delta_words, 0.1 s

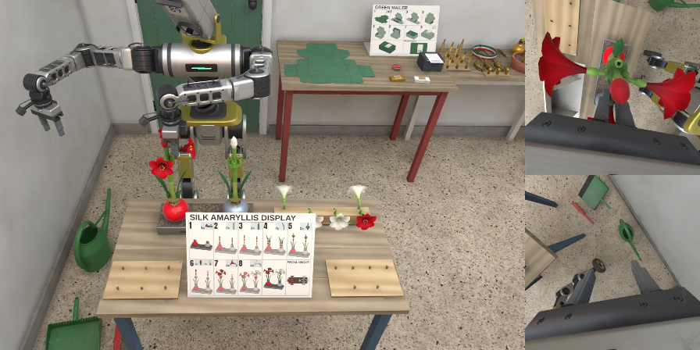R -787 985 1284, 0 100 0, -91 0 42, 64. L -265 884 1057, 0 100 0, -3 0 100, 11. Base. Camera 1254, 2 68 73, 100 -3 0

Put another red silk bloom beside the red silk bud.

R right 0 L right 5 down 7 tipleft 3 close 11 B500500500
